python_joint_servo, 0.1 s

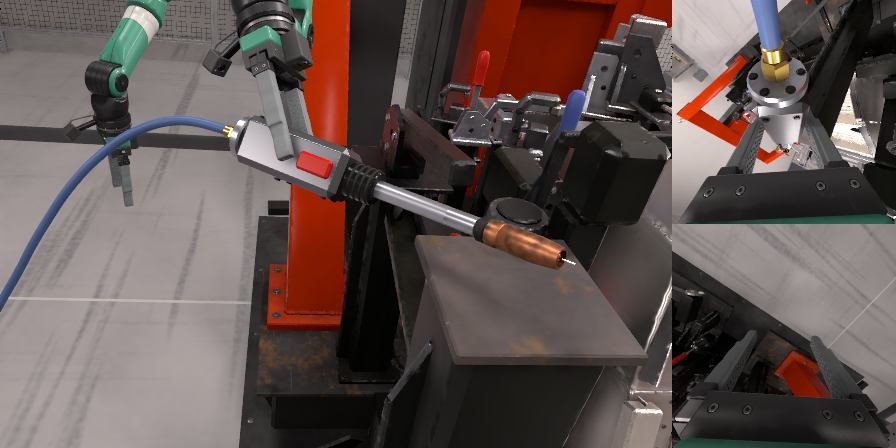R joints -32 23 32 0 -55 -142, 273 -27 956, 0 0 -100, -9 -100 0, 80. L joints 43 12 119 157 88 -110, 259 574 1301, 19 71 -67, -80 -29 -53, 52. Torso joints 631. Base. Camera 590 1020 1571, -56 -62 -54, -78 62 9
right.servo_j([-0.565, 0.403, 0.558, 0.003, -0.955, -2.484])
right.gripper.move(0.080)
left.servo_j([0.755, 0.208, 2.077, 2.736, 1.539, -1.928])
left.gripper.move(0.052)
torso.move(0.631)
base.move(0.000, 0.000, 0.000)

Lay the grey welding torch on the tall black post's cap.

right.servo_j([-0.569, 0.415, 0.535, 0.001, -0.944, -2.481])
left.servo_j([0.897, 0.401, 1.876, 2.760, 1.597, -2.146])
left.gripper.move(0.042)
